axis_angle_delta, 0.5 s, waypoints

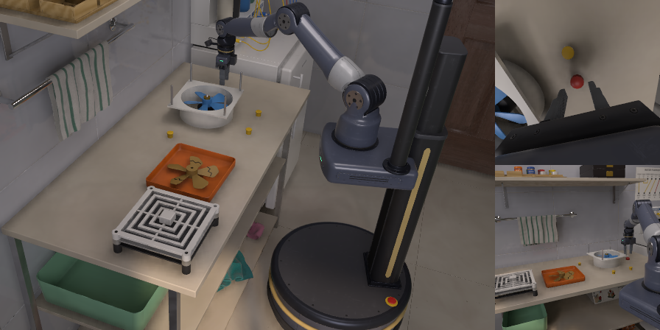R 557 -402 59, 0 1 -100, -20 -98 -1, 44. Base. Camera 402 1614 1087, 1 -81 -58, -100 -6 7

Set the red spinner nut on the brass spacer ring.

position: 0.1 0.5 -4.4; rotation: -0.90 -0.41 -0.15 0.2
base: 0.0 0.0 0.0
